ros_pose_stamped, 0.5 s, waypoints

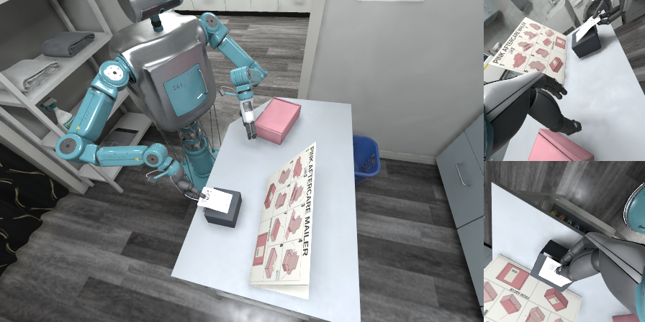R 552 -298 100, 95 25 -17, -17 -4 -99, 0, tips 14 42 124, 19 51 125, 5 52 125. L 474 40 125, -3 1 -100, -87 49 3, 65, tips 15 -7 125, 22 -87 125, 4 -87 125. Base. Camera 961 -436 833, -45 39 -81, 73 68 -8
right_pose: {position: {x: 0.5524, y: -0.2984, z: 0.1000}, orientation: {x: -0.605, y: 0.469, z: -0.394, w: 0.508}}
right_gripper: {position: 0.0000}
right_thumb: {thumb_x: 0.0144, thumb_y: 0.0415, thumb_z: 0.1237}
right_index: {index_x: 0.0185, index_y: 0.0508, index_z: 0.1251}
right_middle: {middle_x: 0.0047, middle_y: 0.0518, middle_z: 0.1247}
left_pose: {position: {x: 0.4741, y: 0.0401, z: 0.1254}, orientation: {x: 0.504, y: -0.863, z: -0.014, w: 0.008}}
left_gripper: {position: 0.0652}
left_thumb: {thumb_x: 0.0148, thumb_y: -0.0070, thumb_z: 0.1246}
left_index: {index_x: 0.0215, index_y: -0.0872, index_z: 0.1254}
left_middle: {middle_x: 0.0042, middle_y: -0.0871, middle_z: 0.1253}
base: {forward: 0.0000, left: 0.0000, turn_left: 0.000}

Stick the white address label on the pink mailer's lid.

right_pose: {position: {x: 0.5423, y: -0.3039, z: 0.1309}, orientation: {x: -0.605, y: 0.468, z: -0.395, w: 0.509}}
right_gripper: {position: 0.0001}
right_thumb: {thumb_x: 0.0180, thumb_y: 0.0653, thumb_z: 0.1128}
right_index: {index_x: 0.0198, index_y: 0.0346, index_z: 0.1178}
right_middle: {middle_x: 0.0049, middle_y: 0.0440, middle_z: 0.1207}
left_pose: {position: {x: 0.4739, y: 0.0402, z: 0.1255}, orientation: {x: 0.502, y: -0.864, z: -0.012, w: 0.009}}
left_thumb: {thumb_x: 0.0149, thumb_y: -0.0070, thumb_z: 0.1247}
left_index: {index_x: 0.0215, index_y: -0.0870, index_z: 0.1254}
left_middle: {middle_x: 0.0042, middle_y: -0.0873, middle_z: 0.1247}
base: {forward: 0.0000, left: 0.0002, turn_left: 0.000}
